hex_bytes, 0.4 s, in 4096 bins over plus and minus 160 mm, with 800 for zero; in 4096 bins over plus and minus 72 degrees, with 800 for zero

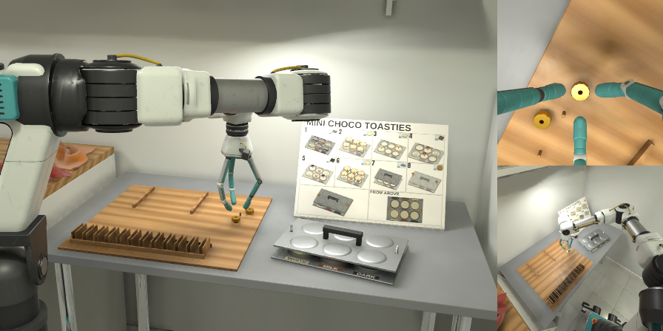R -27 597 1411, 0 100 -1, -98 0 22, 38, tips 0 -25 199, 22 13 199, -22 13 199. Base. Camera 1421, 0 32 95, 100 -1 0

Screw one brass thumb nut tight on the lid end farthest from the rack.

7F280683B8067FF7F4C9C800800800800800800800800800800800800
